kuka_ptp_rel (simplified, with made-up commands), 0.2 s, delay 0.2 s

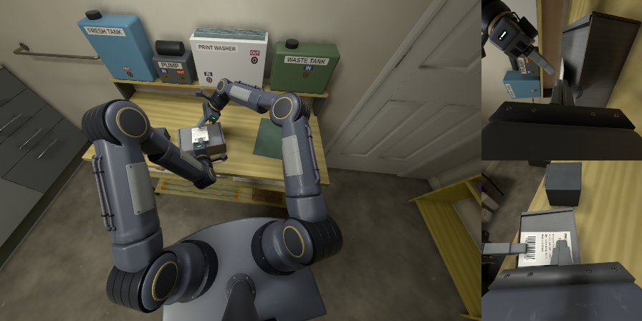R joints -3 67 23 50 1 62 100, 633 64 111, -2 67 -74, 100 3 0, 0. L joints -18 56 4 123 26 -80 66, 546 68 96, 98 3 -21, -21 -1 -98, 0. Torso joints 434. Base. Camera 42 -14 674, 53 -11 -84, -21 -98 0

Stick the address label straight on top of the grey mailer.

R: PTP_REL {A1 0.17, A2 0.48, A3 -0.08, A4 0.08, A5 0.03, A6 -0.44, A7 -0.36}
L: PTP_REL {A1 0.08, A2 -0.10, A3 -0.02, A4 -0.03, A5 -0.02, A6 0.23, A7 -0.04}
L: GRIP(12.1)
